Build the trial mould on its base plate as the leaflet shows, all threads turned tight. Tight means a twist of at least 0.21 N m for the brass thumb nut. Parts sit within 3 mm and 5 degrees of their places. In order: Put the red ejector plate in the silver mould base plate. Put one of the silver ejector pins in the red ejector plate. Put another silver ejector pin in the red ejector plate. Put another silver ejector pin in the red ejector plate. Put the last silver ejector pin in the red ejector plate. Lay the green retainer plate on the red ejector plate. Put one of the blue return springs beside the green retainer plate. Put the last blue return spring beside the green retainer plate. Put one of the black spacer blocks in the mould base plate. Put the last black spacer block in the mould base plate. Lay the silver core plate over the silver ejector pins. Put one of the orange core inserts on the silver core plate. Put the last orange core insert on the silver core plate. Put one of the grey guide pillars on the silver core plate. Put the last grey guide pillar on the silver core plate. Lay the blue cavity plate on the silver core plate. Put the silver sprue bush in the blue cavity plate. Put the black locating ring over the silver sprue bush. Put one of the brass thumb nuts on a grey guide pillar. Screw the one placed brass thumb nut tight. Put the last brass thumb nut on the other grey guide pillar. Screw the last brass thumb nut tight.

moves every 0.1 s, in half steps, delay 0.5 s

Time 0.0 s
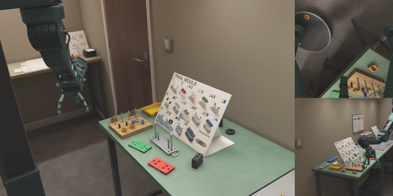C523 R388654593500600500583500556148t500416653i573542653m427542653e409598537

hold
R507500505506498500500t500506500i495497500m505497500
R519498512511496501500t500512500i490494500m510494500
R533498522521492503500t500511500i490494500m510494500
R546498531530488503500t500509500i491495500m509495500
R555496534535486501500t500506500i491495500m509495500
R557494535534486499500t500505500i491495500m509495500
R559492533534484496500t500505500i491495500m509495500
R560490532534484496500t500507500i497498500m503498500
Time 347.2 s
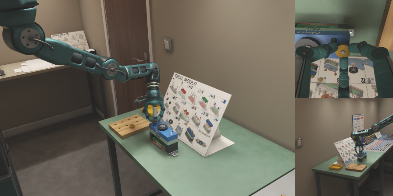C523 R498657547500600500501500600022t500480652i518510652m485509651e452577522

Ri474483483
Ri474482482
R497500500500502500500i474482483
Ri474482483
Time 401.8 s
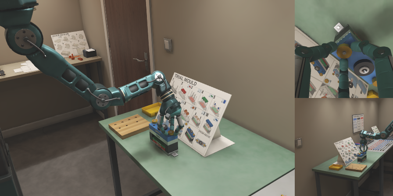C523 R515657517499600500425499566028t500479653i520511653m480511653e445602497

Rt500518491i477487487m520488488
hold
Ri477487487m520488488
hold
Rt500520490i474485485m523487486
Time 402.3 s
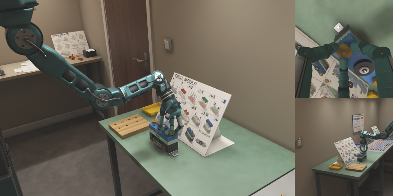C523 R515657518499600500425499566023t500481652i518510653m484509652e445602497

Rt500522488i472484482m525485483
Rt500523488i472483481m526485483
R501498501500506500500i472483481
R501498501500514500500i472483481
R501498499500516500500
R501498499500518500500
R501498499500518500500
R501498499500518500500
R501498499500516500500
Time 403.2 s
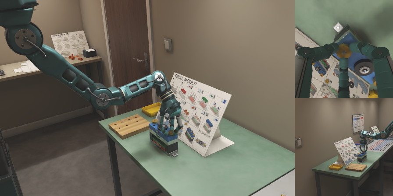C523 R515657518499600500429499571022t500481652i518510652m484509652e446601498

R501498499500512500500
R499498499500508500500
R499498499500508500500i472482481m525485483
R499500499500508500500i472482482
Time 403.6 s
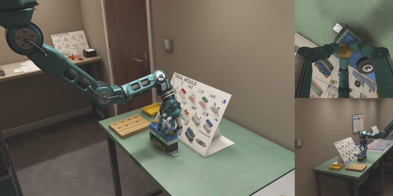C523 R516657518499600500437499578022t500481652i518510652m484509652e447599499

R499498499500508500500i472482482
R499498499500508500500i472482481m525485483
R499500499500506500500i472482481
R497500500500506500500i472482481m524486484
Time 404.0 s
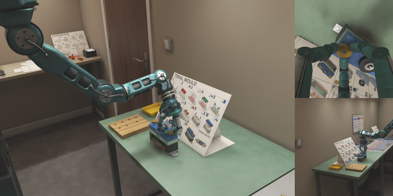C523 R516657518499600500442500581022t500481652i518510652m484509652e448598500

R497500500500508500500i471482481
R497500500500508500500i472481481
R497500500500508500500i472481481
R500500500500500500500i472481481
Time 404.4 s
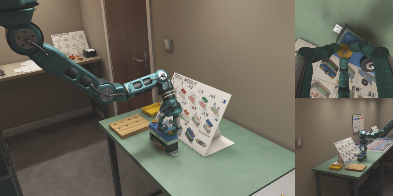C523 R516657518499600500446500584022t500482652i519511653m485509651e449597500

R499500501500496500500i472481480
Ri471481481
Ri471481480
Ri471481480
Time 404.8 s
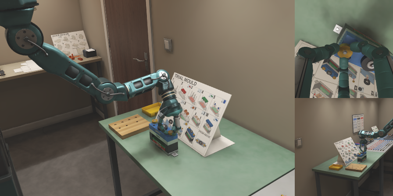C523 R516657517499600500450500587021t500482652i519511653m485509651e450596501

R499500501500502500500i471481480
R497498500501508499500i471481480
R494498500500514497500i471481480m525487484
R494498500499516499500i471481480m525487484
R496498502500516500500t501521488i471481480m525487484
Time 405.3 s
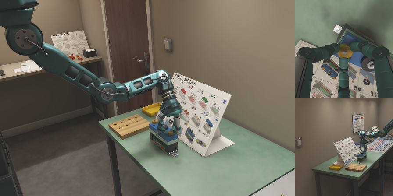C523 R516657517499600500448500585021t500482652i519511653m485509651e449597501

R496498502500516500500t501521488i471481480m525487484
R496498502500516500500t501521488i471481480m525487484
R494498503500514500500t501521488i471481480m525487484
R499500501500498500500t501521488i471481480m525487484
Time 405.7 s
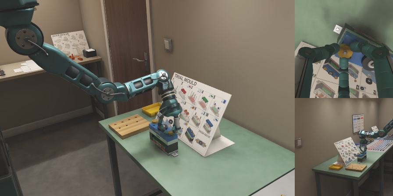C523 R516657517500600500456500590021t500482652i519511653m485509651e450596501

Rt501521488i471481480m525487484
Rt501521489i471481480m525487484
Rt501521489i471481480m525488484
Rt501521489i471480480m525488484
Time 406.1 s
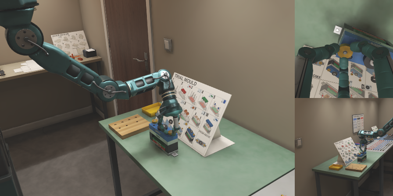C523 R516657517500600500463500593022t500482652i519511653m485509651e451594502

Rt501515493i479486488m518491490
Rt500504498i493495497m506497498
Rt500499500i501500500m499500500
Rt500499500
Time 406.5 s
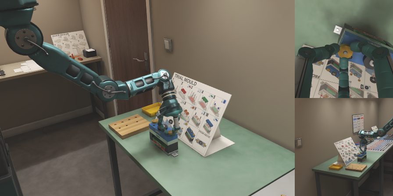C523 R516657517500600500460500592021t500482652i519511653m485509651e451595501

Rt500499500i501501500m499501500
R497500500500500500500t500499500i501501500m498501500
Rt500494499i505503499m494503500
Rt500492499m493504500
Ri503502499
Rt500497501
R501494499
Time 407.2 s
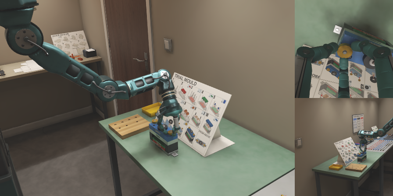C523 R516657517500600500460500592028t500478653i521512653m482510652e451595501

R497472497500496500500i499500500
R491448495500490500500t500498500i502501500m498501500
R480424492500478500500m498501500
R470410488500468500500
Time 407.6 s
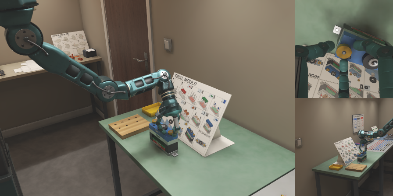C523 R515657517500600500460500592040t500471652i525514652m476514652e451595501

R466408487500464500500m499501500
R468416487499466501500
R478438491499476501500
R488462495499484501500
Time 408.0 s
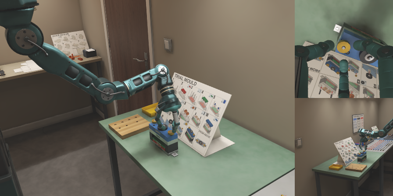C523 R514646516501600500452500588043t500470653i526515652m475515652e448598500

R494482497
hold
hold
hold
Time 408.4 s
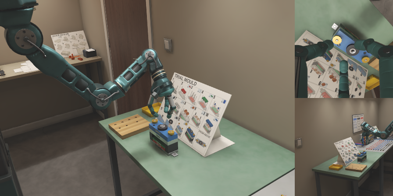C523 R507629514501600500434501575045t500469653i527516652m474515652e444602498

hold
R501500501
R503500503
hold
hold
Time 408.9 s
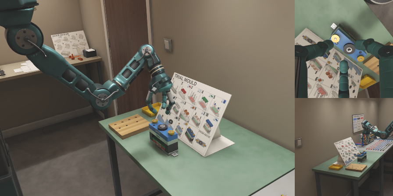C523 R506627513500600500431500573045t500469653i527516652m474515652e444602498

hold
hold
hold
hold
hold
